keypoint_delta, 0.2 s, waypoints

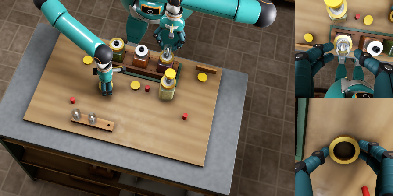R -91 1445 764, 0 100 1, 14 0 -99, 54, tips 0 -36 146, 12 34 147, -12 35 147. L 152 1249 843, -2 99 -17, -99 0 16, 38, tips 0 28 145, 12 -27 147, -12 -27 146. Base. Camera 1479, 5 90 44, 100 -6 0

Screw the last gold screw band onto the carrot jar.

R502484502499500482502500516t500516496i500489497m500488497 L504485487496500503504500502t500501500i500499500m500499500 B500500500
